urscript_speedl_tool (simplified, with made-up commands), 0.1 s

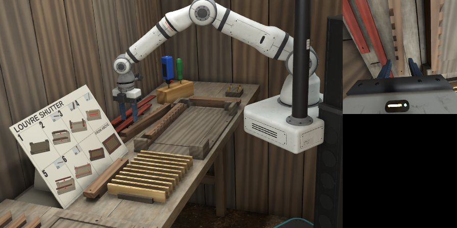R -220 685 1754, 0 100 0, 87 0 -50, 47. Base. Camera 769, -3 36 93, 100 7 0

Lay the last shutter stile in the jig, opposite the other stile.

speedl(in_tool([0.123, -0.001, 0.019, 0.00, 0.00, 0.00]), a=5)
rq_move(146)
set_base([0.000, 0.000, 0.00])
